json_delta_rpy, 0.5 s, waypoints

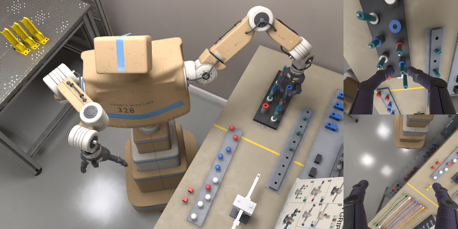R 388 -131 1257, 0 0 -100, 0 100 0, 126, tips 0 -74 146, 0 74 147. L 38 665 995, 9 -13 -99, 70 71 -2, 24, tips 0 20 146, 0 -20 147. Base. Camera 851 146 2365, -50 -1 -87, 12 99 -8

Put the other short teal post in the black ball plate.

{"right": {"position": {"x": -0.1, "y": -0.3, "z": 0.4}, "rotation": {"roll": 0.1, "pitch": 0.0, "yaw": 0.0}}, "left": {"position": {"x": 165.5, "y": 35.2, "z": -59.6}, "rotation": {"roll": 7.1, "pitch": 5.3, "yaw": 15.2}, "thumb": {"thumb_x": 0.0, "thumb_y": 0.2, "thumb_z": 0.1}, "index": {"index_x": 0.0, "index_y": 0.3, "index_z": 0.1}}}
